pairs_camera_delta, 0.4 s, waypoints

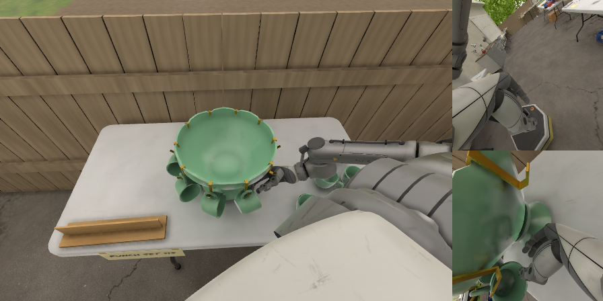R 102 127 709, -80 52 -30, -41 -10 91, 31, tips 15 27 134, 25 74 136, 7 74 135, -11 44 71. L -500 175 340, 0 63 77, -28 -74 61, 21, tips 14 -25 134, 16 -76 135, 7 -47 80, -11 -43 71. Base. Head -38 50. Camera 726, 0 -64 -77

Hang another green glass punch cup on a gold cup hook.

R: position x=+89 y=+5 z=+3 rotation rx=+21.6 ry=-5.4 rz=-14.4 thumb thumb_x=+0 thumb_y=+0 thumb_z=+0 index index_x=+0 index_y=+0 index_z=+0 middle middle_x=+0 middle_y=+0 middle_z=+0 ring ring_x=-1 ring_y=+0 ring_z=-1 | L: position x=+0 y=+0 z=+0 grip=-1 thumb thumb_x=+0 thumb_y=+1 thumb_z=+0 index index_x=+0 index_y=+0 index_z=+0 middle middle_x=+0 middle_y=+0 middle_z=+0 ring ring_x=+0 ring_y=+0 ring_z=+0 | base forward=+0 left=+0 turn_left=+0.0
